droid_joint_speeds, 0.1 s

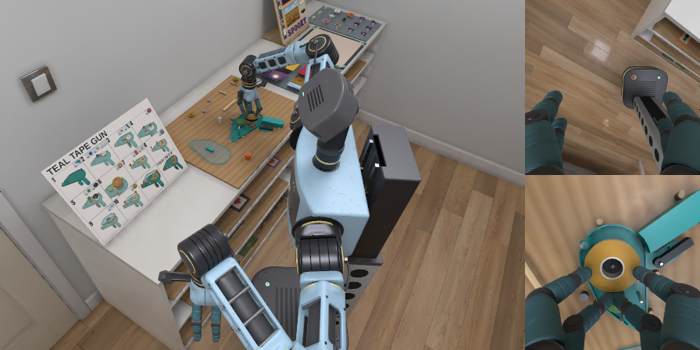R joints 34 117 -65 98 -69 61 30, 272 -606 63, 0 0 -100, -67 75 0, 46, tips 18 -31 131, 19 31 131, -19 5 132, -19 -5 131. L joints 168 85 -131 127 -61 115 -44, 303 329 297, 0 0 -100, 0 -100 0, 112, tips 19 66 131, 19 -66 131, -19 -66 131, -19 66 131. Torso joints 647. Base. Camera 227 640 1064, -2 -66 -75, -100 -3 6

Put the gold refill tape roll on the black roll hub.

[-0.02, -0.04, -0.04, -0.01, -0.02, -0.06, 0.00, 0.72, 0.000, 0.000, 0.000, 0.000, 0.000, 0.000, 0.000, 0.000, 0.000, 0.000, 0.000, 0.000, 0.00, 0.00, 0.00, 0.00, 0.00, 0.00, 0.00, 0.00, 0.000, 0.000, 0.000, 0.000, 0.000, 0.000, 0.000, 0.000, 0.000, 0.000, 0.000, 0.000, 0.000, 0.000, 0.000, 0.00]
